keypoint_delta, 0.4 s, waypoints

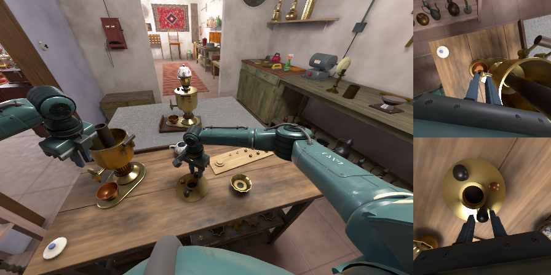R -46 505 387, 0 100 0, -85 0 53, 33. L -396 331 303, -24 97 6, 21 0 98, 15. Base. Head -14 38. Camera 550, 0 62 79, 100 0 0

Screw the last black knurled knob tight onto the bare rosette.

R499500500507499543495499457 L500500500499500500499500500 B500500500
